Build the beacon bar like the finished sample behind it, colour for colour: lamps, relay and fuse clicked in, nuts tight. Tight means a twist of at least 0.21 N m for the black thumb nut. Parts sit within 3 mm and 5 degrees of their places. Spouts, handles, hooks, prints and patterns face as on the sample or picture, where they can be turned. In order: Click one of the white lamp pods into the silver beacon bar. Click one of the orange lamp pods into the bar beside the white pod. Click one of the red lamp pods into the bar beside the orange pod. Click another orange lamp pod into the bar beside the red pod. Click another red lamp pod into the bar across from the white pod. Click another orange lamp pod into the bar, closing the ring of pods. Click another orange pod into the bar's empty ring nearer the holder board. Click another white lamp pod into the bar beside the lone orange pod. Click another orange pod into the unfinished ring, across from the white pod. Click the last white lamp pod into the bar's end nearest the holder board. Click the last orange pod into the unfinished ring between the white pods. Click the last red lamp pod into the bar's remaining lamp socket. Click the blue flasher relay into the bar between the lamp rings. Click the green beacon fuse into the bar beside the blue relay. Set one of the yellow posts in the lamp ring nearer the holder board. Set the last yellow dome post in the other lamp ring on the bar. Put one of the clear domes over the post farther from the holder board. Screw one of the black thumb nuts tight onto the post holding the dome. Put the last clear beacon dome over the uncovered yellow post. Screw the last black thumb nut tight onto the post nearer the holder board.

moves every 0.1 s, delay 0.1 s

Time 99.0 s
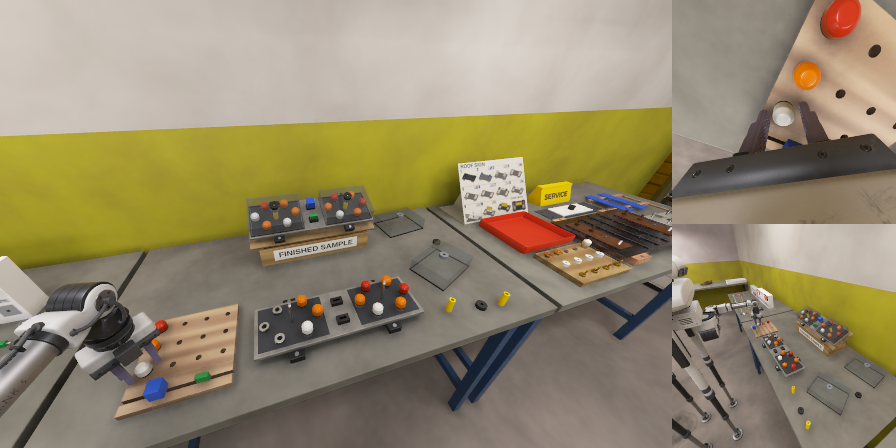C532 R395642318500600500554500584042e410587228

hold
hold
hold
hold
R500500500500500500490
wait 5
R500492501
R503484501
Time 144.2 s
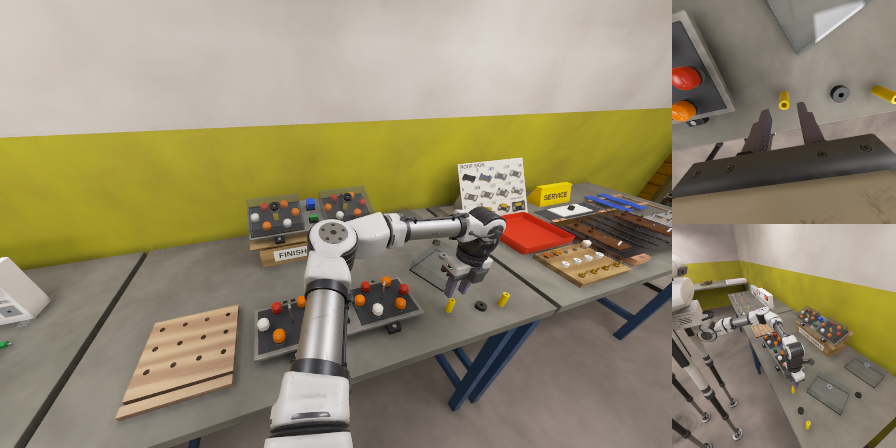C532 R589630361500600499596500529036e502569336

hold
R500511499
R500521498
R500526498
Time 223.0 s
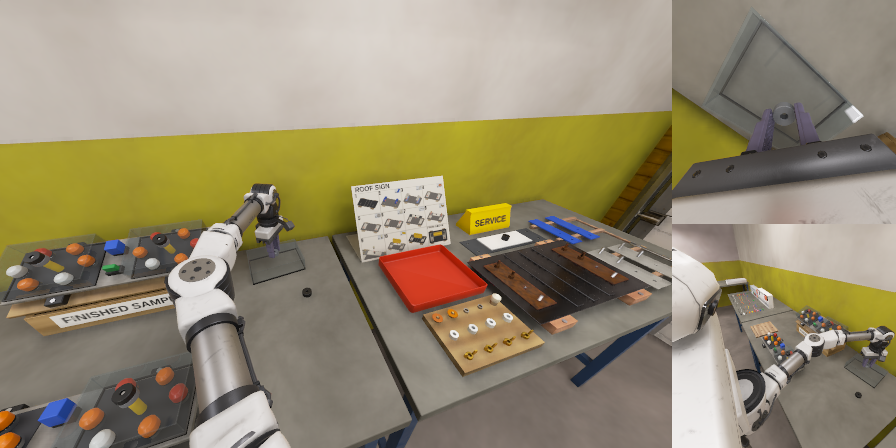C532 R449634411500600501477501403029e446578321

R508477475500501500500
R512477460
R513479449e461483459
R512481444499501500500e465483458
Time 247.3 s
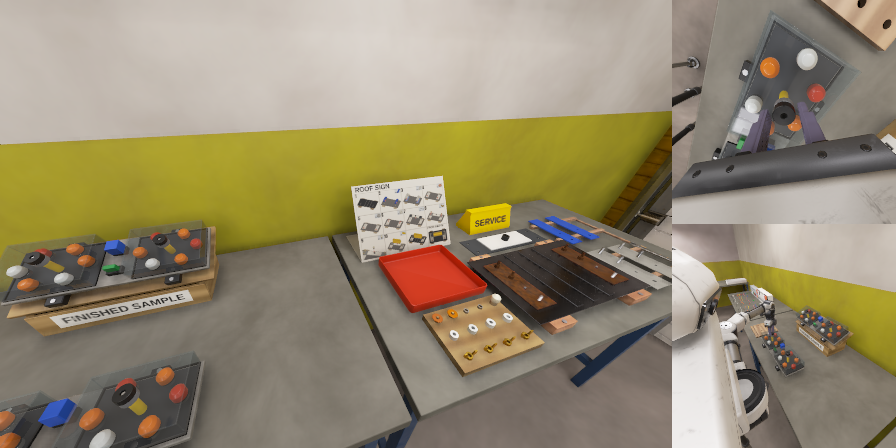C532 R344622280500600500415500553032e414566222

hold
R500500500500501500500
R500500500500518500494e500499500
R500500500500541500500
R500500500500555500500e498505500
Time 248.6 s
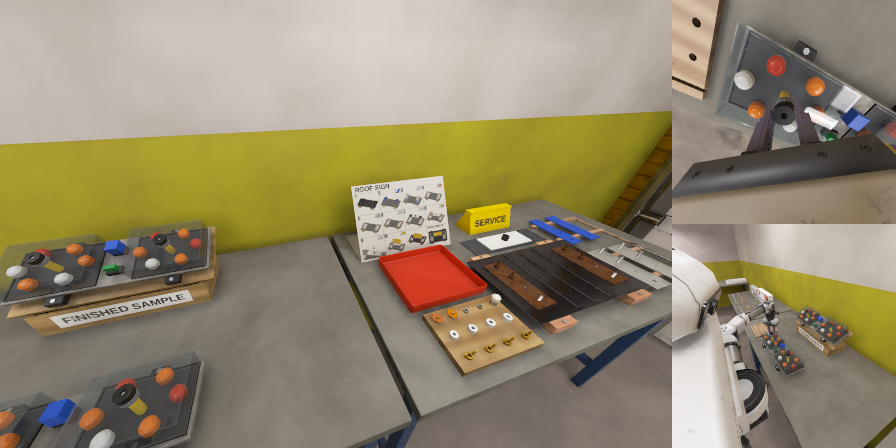C532 R344622280500600500563500578029e414570222

R500501499499559500500
R500501499499559500500e500503499
R500501499499559500500
R500501499500560499500e500502500
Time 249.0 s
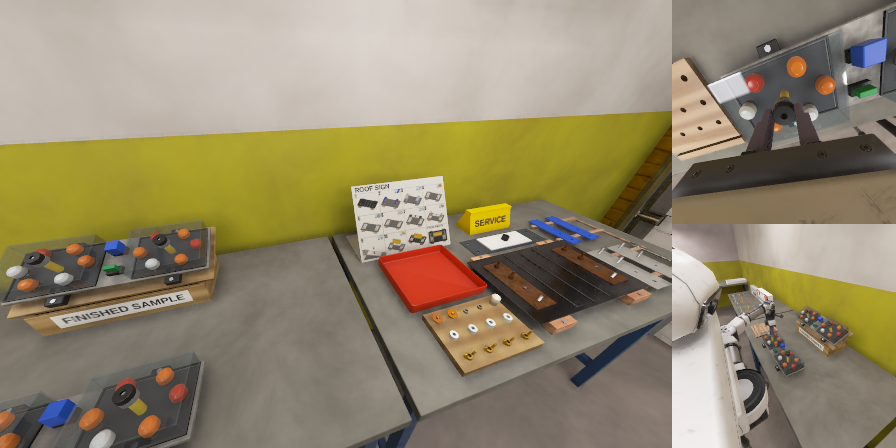C532 R345622280500600500600500507029e413571221

R499501499499560499500
R499501499499559500500e500502500
R499501499499559500500
R499501499500559500500e500502499
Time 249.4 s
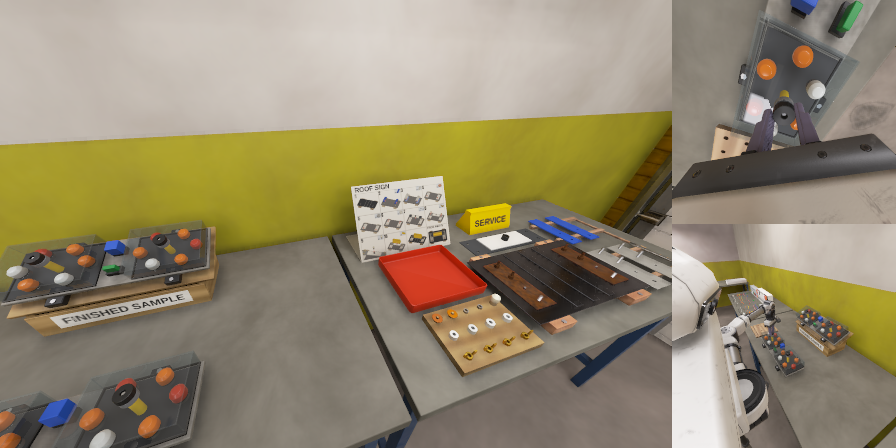C532 R345622280500600500572500431029e413573222

R499501499500559500500
R499501499499559500500e500502500
R499501500499558500500
R499501500499541500500
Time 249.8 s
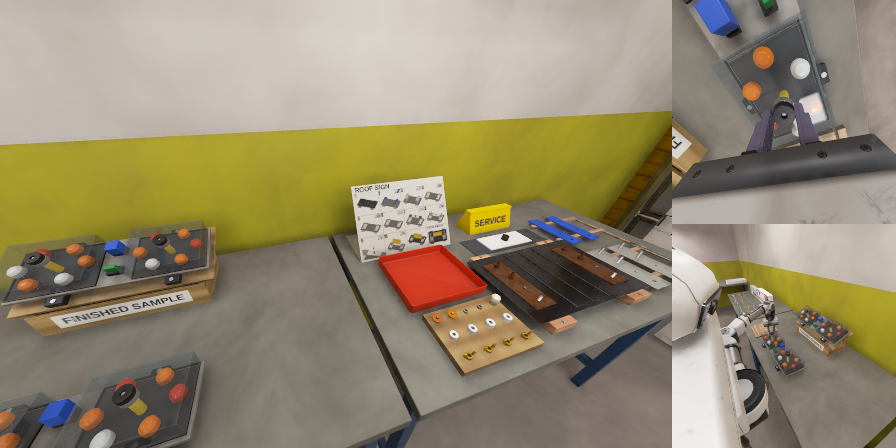C532 R345622280500600500499500400029e413574221

R499501500499519500500
hold
hold
R499501500500500500510
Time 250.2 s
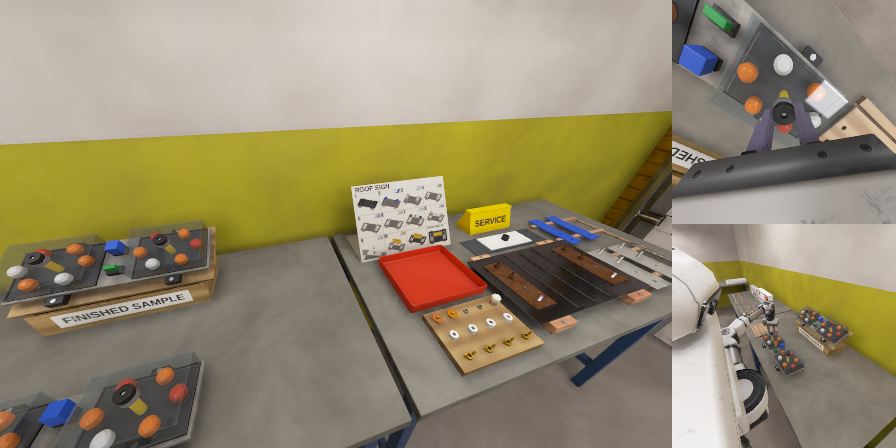C532 R345622280500600500463500407029e413575221

hold
hold
hold
R499500500500498500500e500496501
R500499500500481500500e500495501
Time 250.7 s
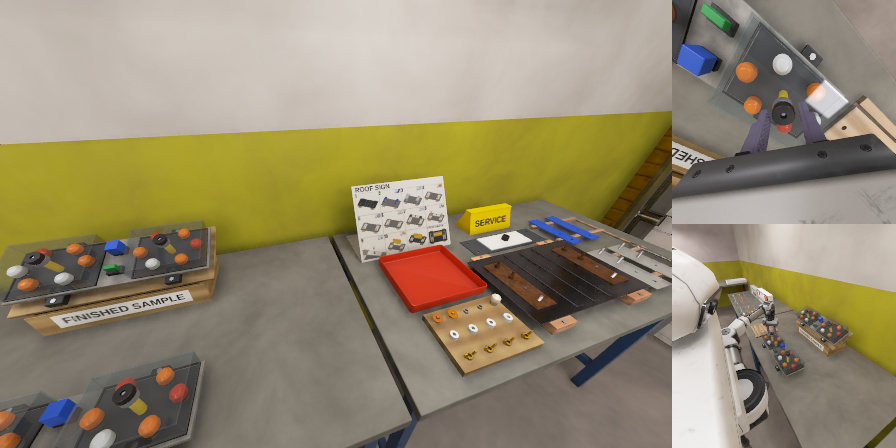C532 R345623280500600500463500407039e413575221

R500499500500459500500
R500500501500445500500e501497500
R500500500500441501500
R500500500500441501500
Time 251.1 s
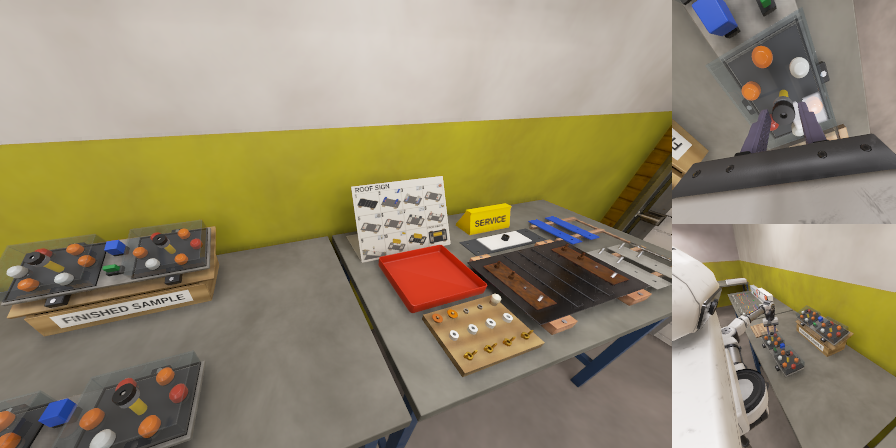C532 R344622280500600500518500402039e413574222

R500500500500441500500e501497500
R500500500500441500500
R500499500500441500500e501495500
R500500500500441500500
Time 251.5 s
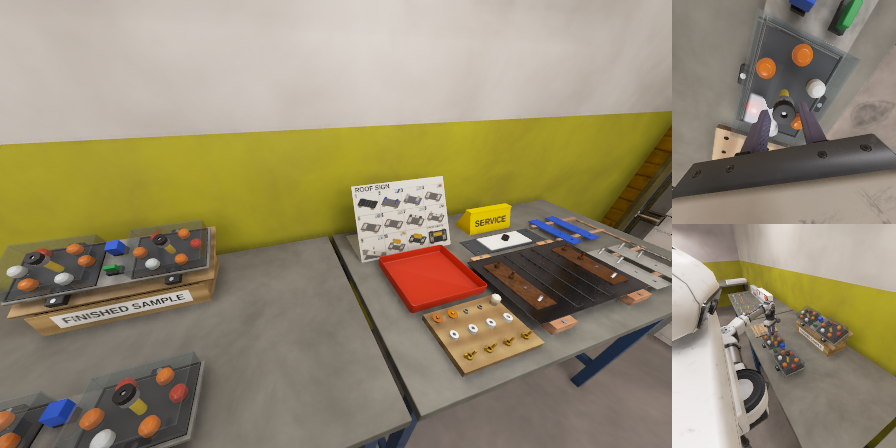C532 R345622280500600500584500446039e413572222

R500500500500440500500e501496500
R500501500500440501500
R500499500500441501500e501493500
R500499500500441500500
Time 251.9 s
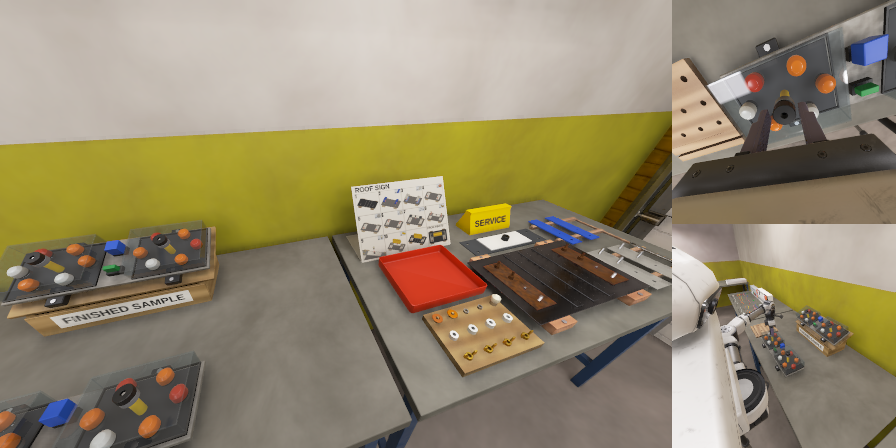C532 R344622280500600500597500526039e413571221

R500499500500441500500e501495501
R500500500500441500500
R500500500500441501500e501494500
R500500500500440500500
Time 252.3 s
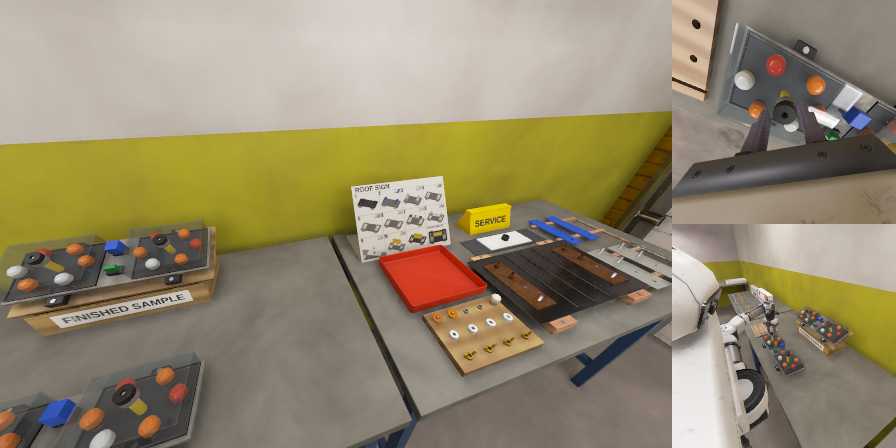C532 R344622280500600500547500588039e414570222

R500500500500440500500e501495501
R500500500500441500500
R500500500500441501500e502493500
R500500500501441501500
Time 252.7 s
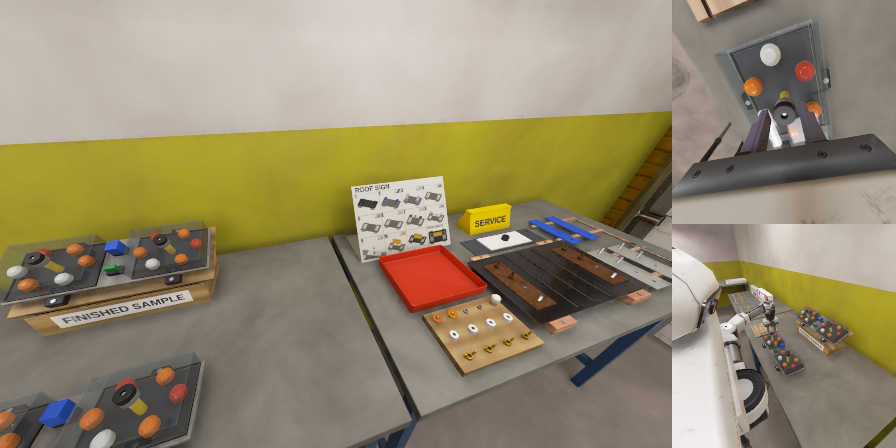C532 R344622280501600499468501595039e414568222

R500500500500442501500e502493500
R500500500500459500500
R500499501500481500500
hold
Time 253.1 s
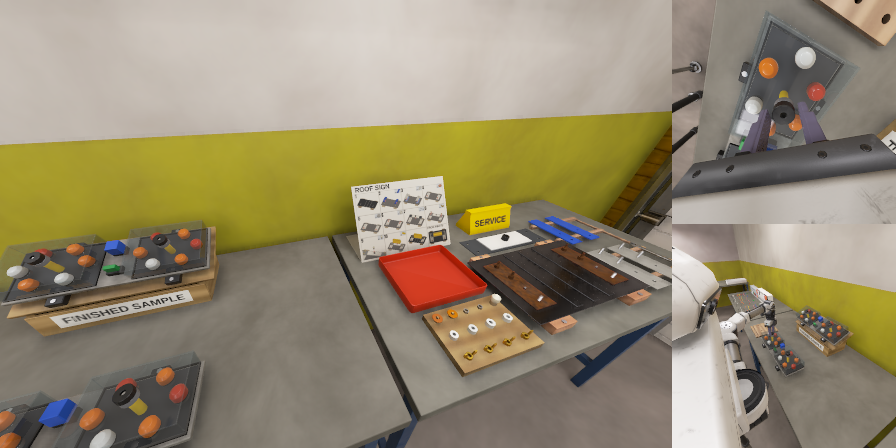C532 R344622280500600500416500554039e414565223

R500500500500500500486
hold
hold
hold
hold
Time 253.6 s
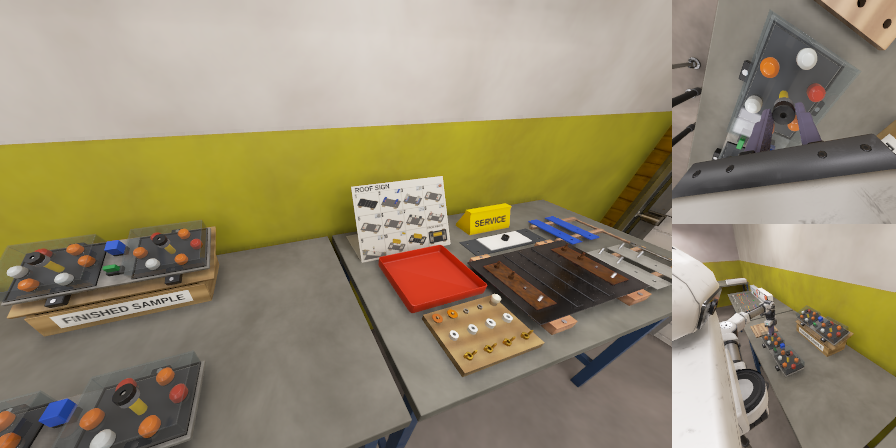C532 R345622280500600500415501553030e414565223

hold
R500500500500501500500
R500500500500518500494
R500500500500541500500e499504499
R500500500500556500500
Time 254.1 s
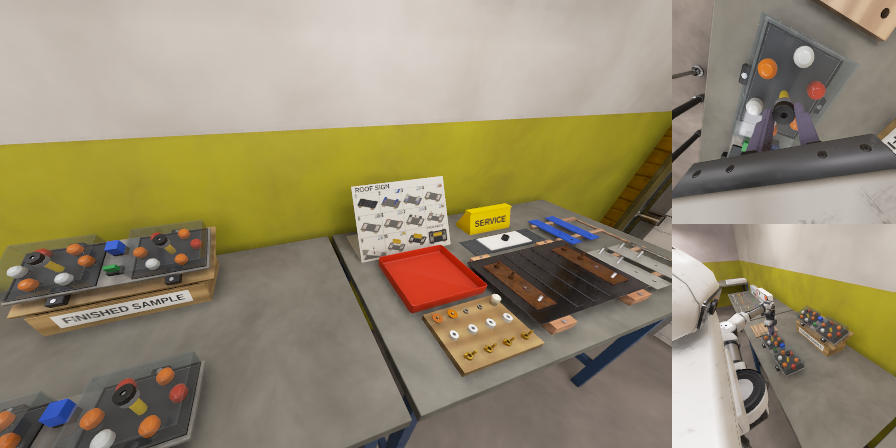C532 R345622280500600500425500566029e414566222

R500500500500559499500e500504499
R500500500500559499500
R500500500500559499500e500502500
R500500500500559500500
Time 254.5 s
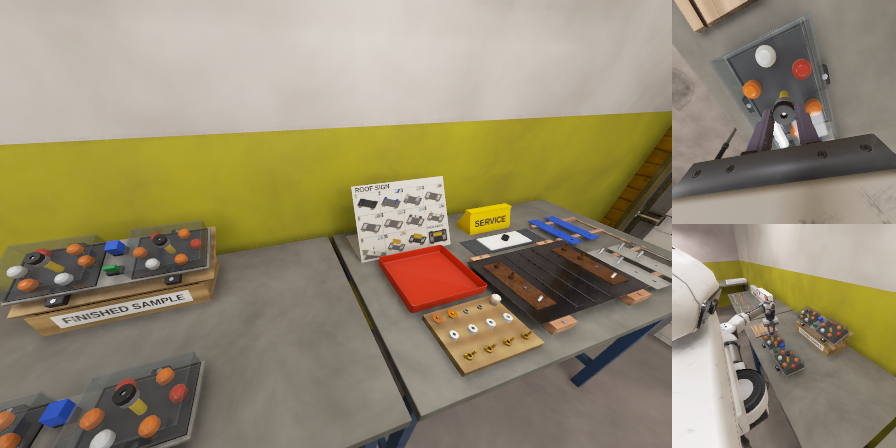C532 R345622280500600500496500600029e414568222

R500500500500559500500
R500500500500560500500e499506499
R500500500499560499500
R500500500499559499500e500503501
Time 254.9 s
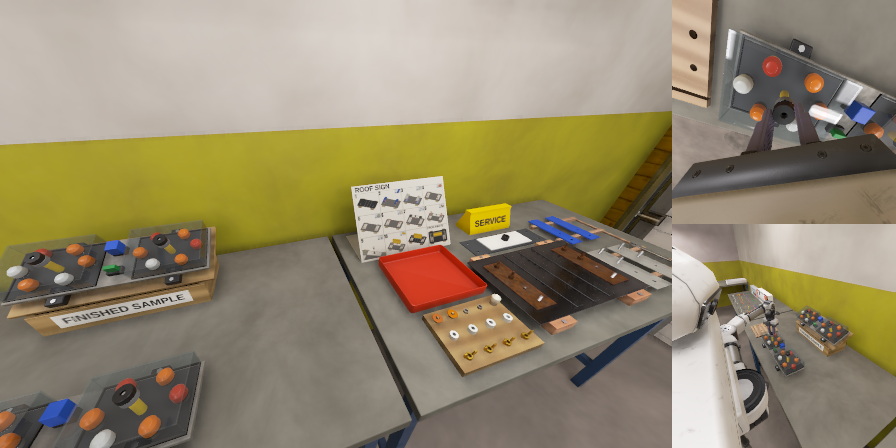C532 R345622280500600500571500570029e414570221

R500500500500559500500
R500500500500560500500e500502499
R500500499500560499500
R499500499500559499500e500500501
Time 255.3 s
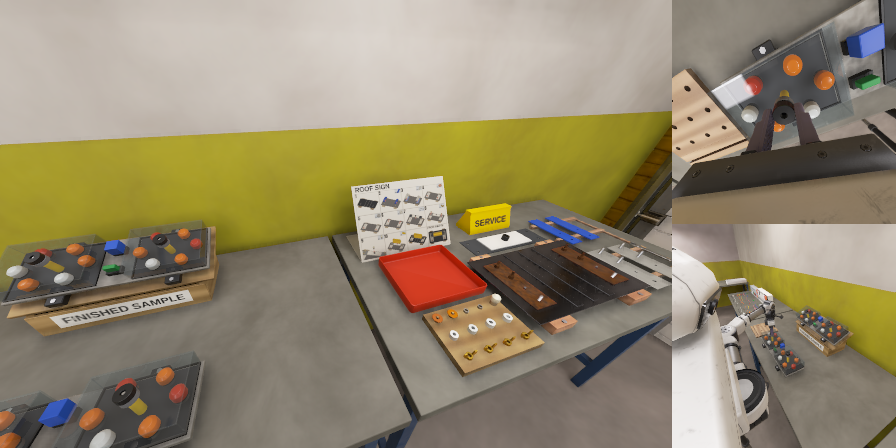C532 R345622280500600500600500495029e413571222

R499500499500559499500
R499500500500559499500
R500500500499559500500e499502501
R499500500499559500500
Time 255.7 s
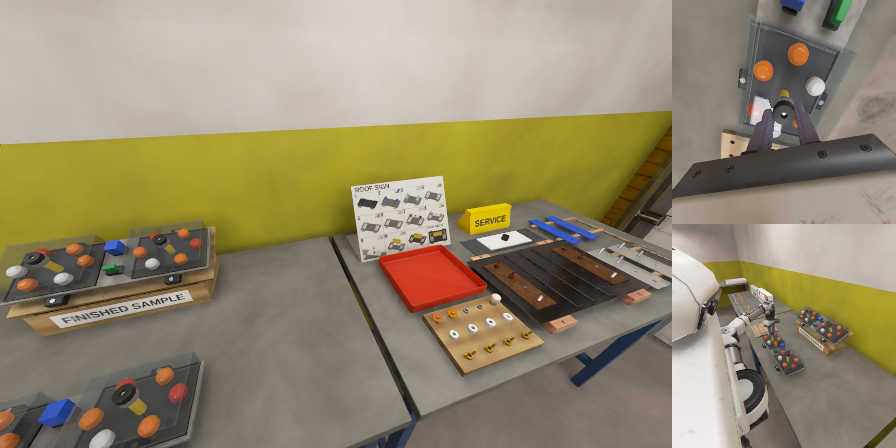C532 R345622280500600500565500424029e413573221

R499500500500560500500
R499501500500560499500e499501502
R499501500500558499500
R499501500500541500500
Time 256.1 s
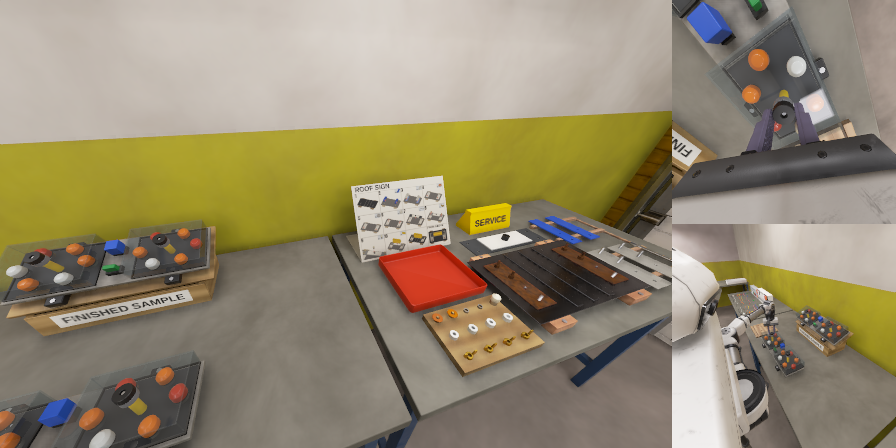C532 R345622280500600500488500401029e413574221

R499500500500519500500
hold
hold
R500500500500500500500
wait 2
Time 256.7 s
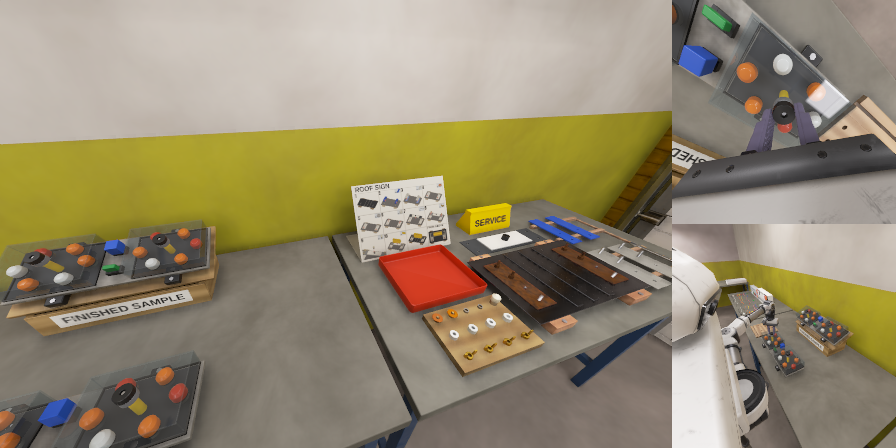C532 R345622280501600500462500408029e413574222

hold
R500500500500500500510
R500500500500500500509
hold
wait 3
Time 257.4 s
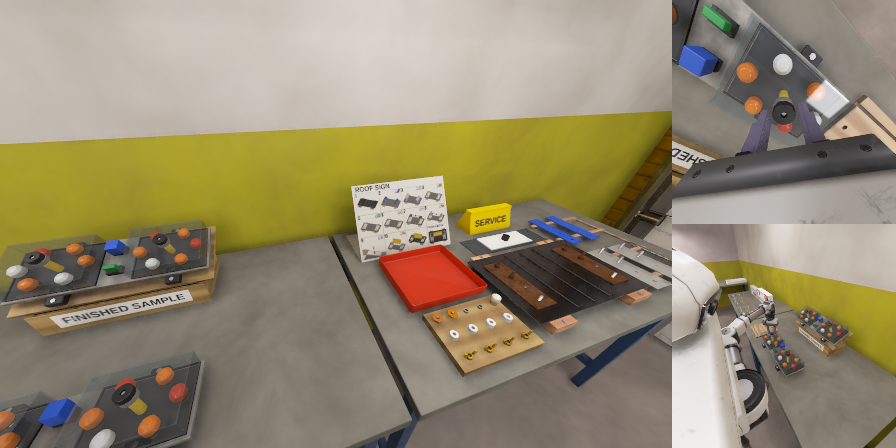C532 R345622280501600500462500408038e413574222

R500500500500499500500
R500500500500485500500
R499500500500463501500
R499501500500447501500e500497500
R500501500500441500500
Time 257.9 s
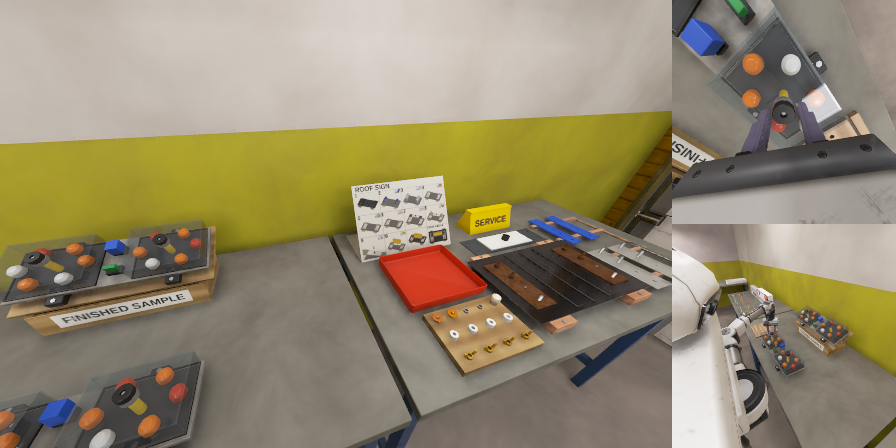C532 R344622280500600500493500400038e413574222

R500500500500440500500e501495500
R500500500500440500500
R500500500500441501500e500496500
R500500500500441501500
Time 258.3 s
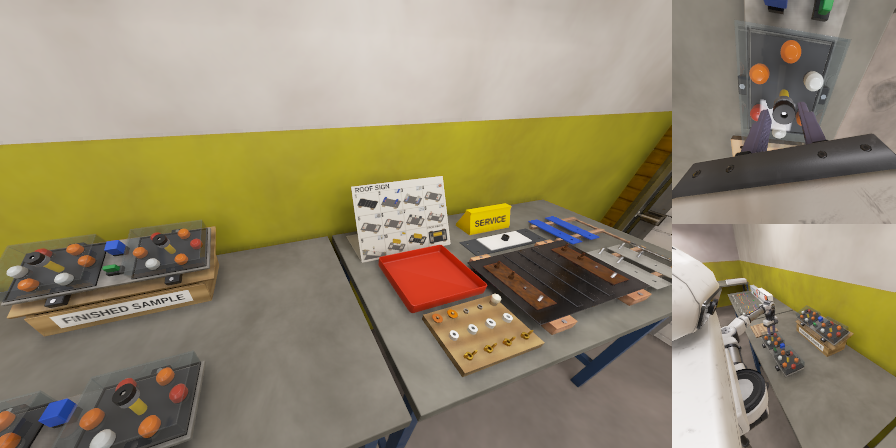C532 R344622280500600500569500427038e413573222

R500500500500441500500e501496500
R500500500500440500500
R500500500500440500500e501494501
R500500500500440500500
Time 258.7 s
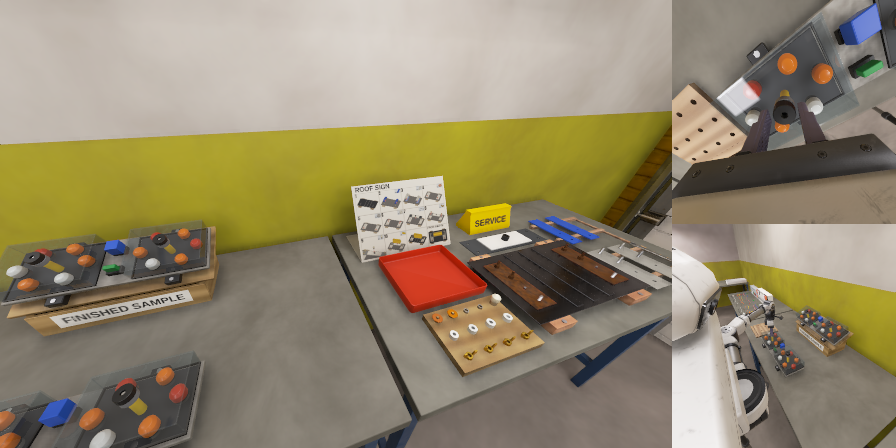C532 R344622280500600500600500501038e413572222

R500500500500441500500
R500500500500441501500e501496499
R500500500500441501500
R500499500500440501500e501494500
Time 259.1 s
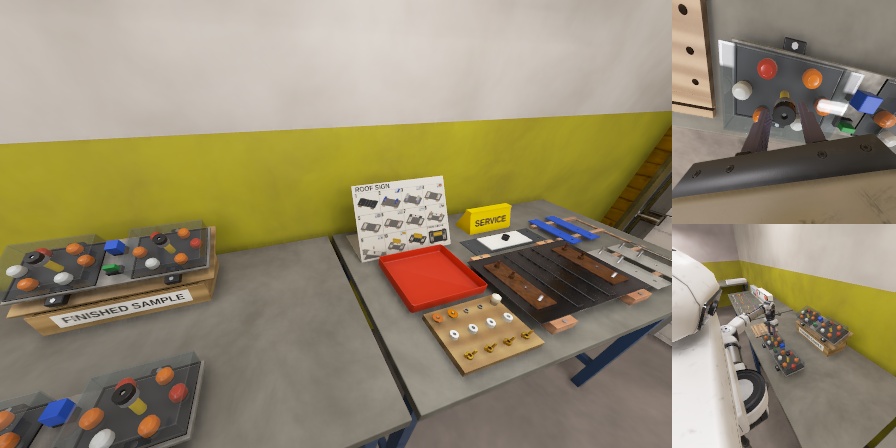C532 R345622280500600500567500574038e414571222

R500500500500440500500
R500500500500440500500e501495501
R500501500501441500500
R500500500501441501500e501493500
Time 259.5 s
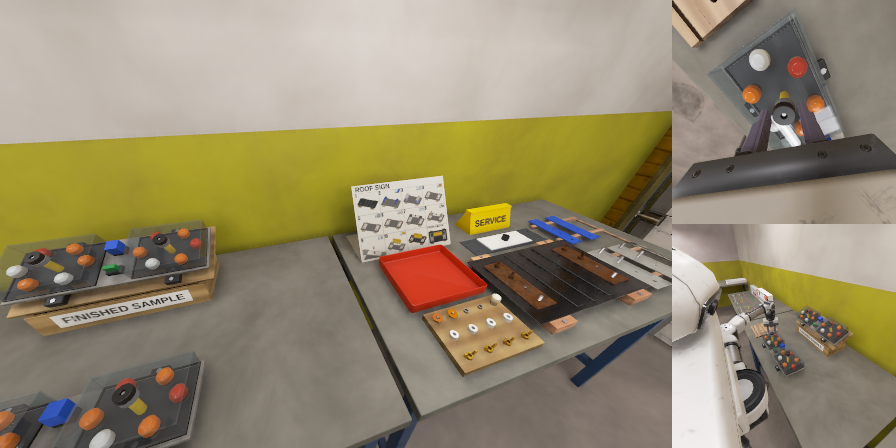C532 R344622280500600500490500600038e414569222

R500500500500441500500
R500499500500441500500e501493502
R500501500500455500500
R500500499500477501500
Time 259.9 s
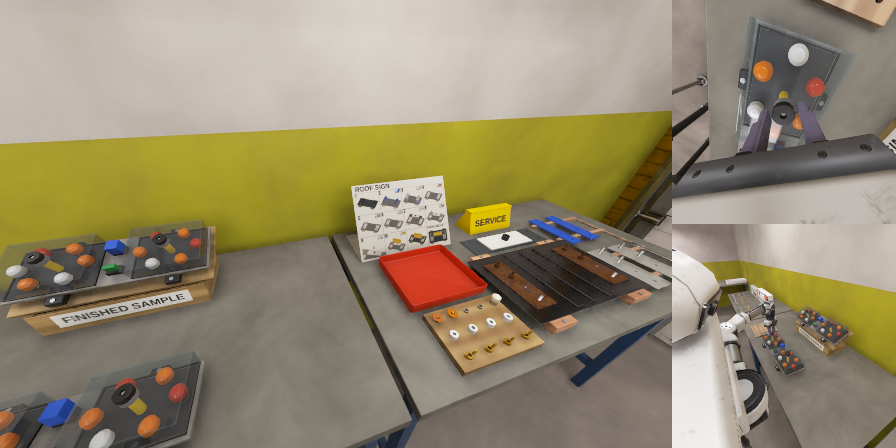C532 R344622280500600500421500562038e414567222

R500500500500493500500
R500500500500499500487
hold
R500500500
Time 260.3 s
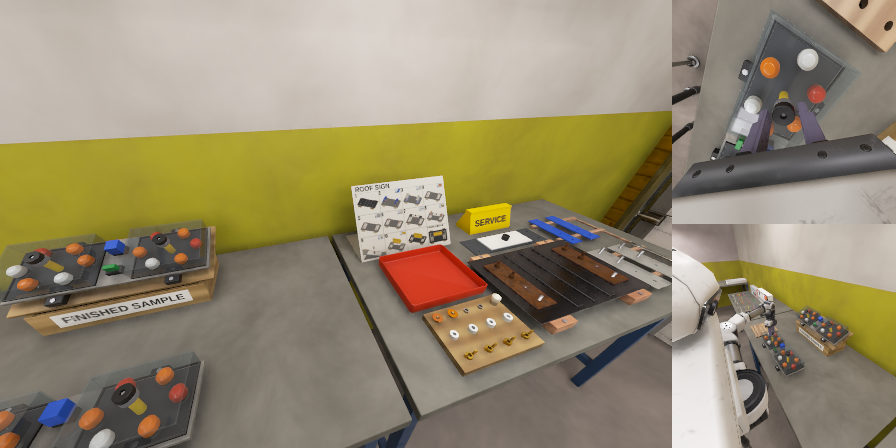C532 R344622280500600500415500552038e414566222

hold
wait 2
R500499500500500500494
R500500500500515500500
R500500500500537500500e500502499
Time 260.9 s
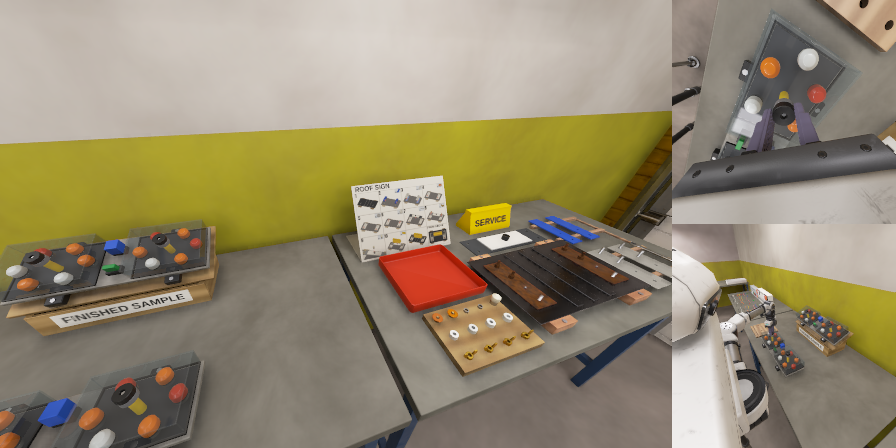C532 R345622280500600500415500552029e414566222

R500500500500553500500
R500500500500558499500e500504499
R500500500500559499500
R500500500500559499500e499504500
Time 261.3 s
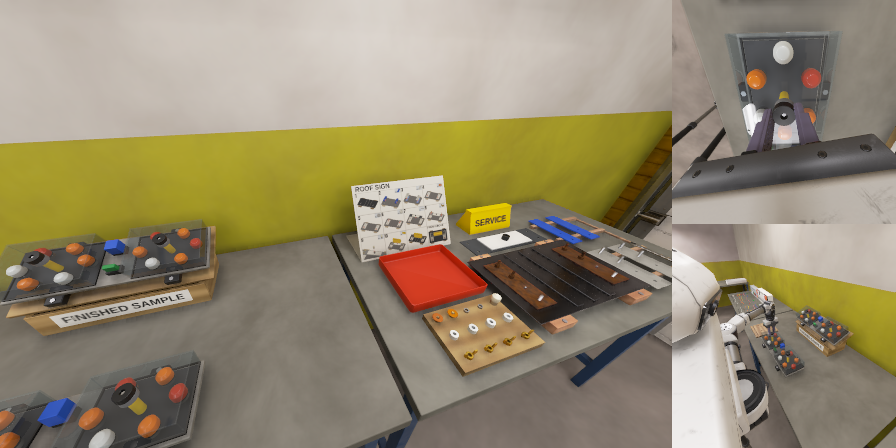C532 R345622280500600500461500592029e414568222

R500500500500559499500
R500500500500560500500e499503500
R500500500499560500500
R500500500499559500500
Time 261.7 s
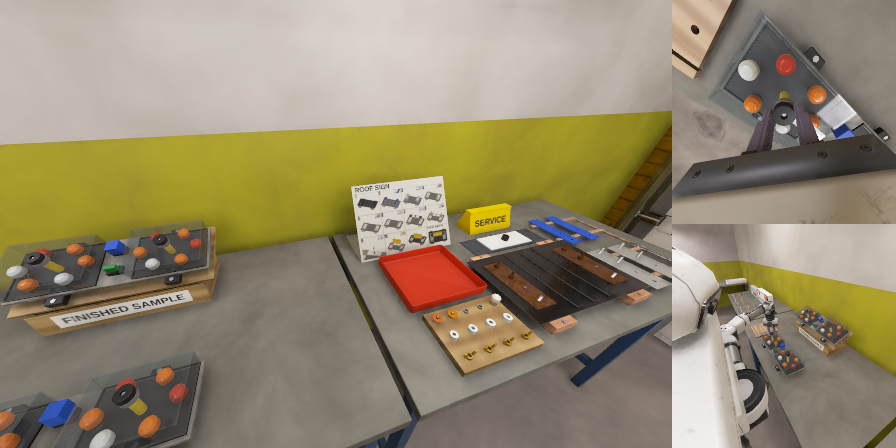C532 R344623280500600500541500591029e414570222

R500500499499559500500e499503500
R500500499499560500500
R500500499499560500500e500500500
R500500499499559500500
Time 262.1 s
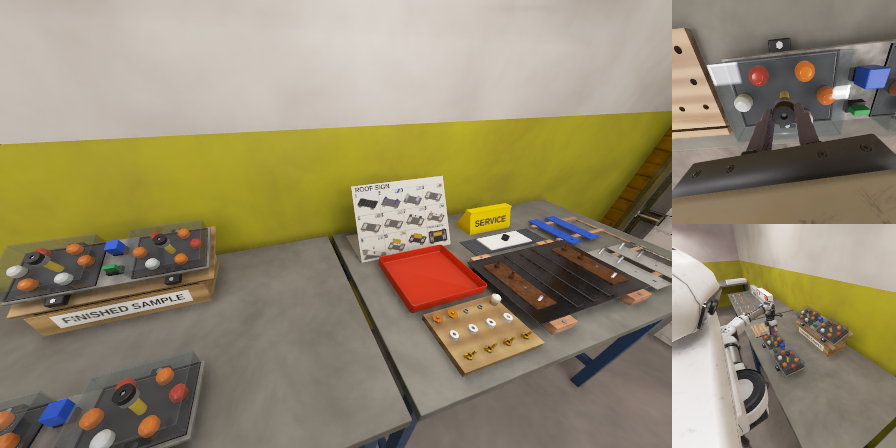C532 R345623280500600500595500531029e413572221

R500500499499559499500
R499500499499559499500e500504501
R499500499500559499500
R499500499500559499500e500500501
